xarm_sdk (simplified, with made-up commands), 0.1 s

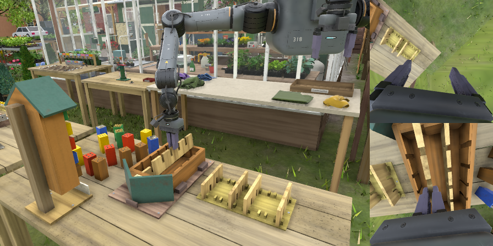R 246 -600 156, 1 2 -100, -50 -87 -3, 11. L 318 -40 525, 0 0 -100, 0 100 0, 94. Base. Camera 1220 -489 657, -92 -6 -38, -4 100 -5
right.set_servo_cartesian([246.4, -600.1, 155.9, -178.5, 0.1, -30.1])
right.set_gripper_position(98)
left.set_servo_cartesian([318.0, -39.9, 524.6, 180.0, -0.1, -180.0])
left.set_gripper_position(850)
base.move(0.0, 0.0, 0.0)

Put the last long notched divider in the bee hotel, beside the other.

right.set_servo_cartesian([247.6, -598.7, 153.5, -178.6, 0.0, -30.0])
right.set_gripper_position(4)
left.set_servo_cartesian([318.0, -39.9, 527.0, 180.0, 0.0, -180.0])
base.move(0.1, 0.4, 0.1)
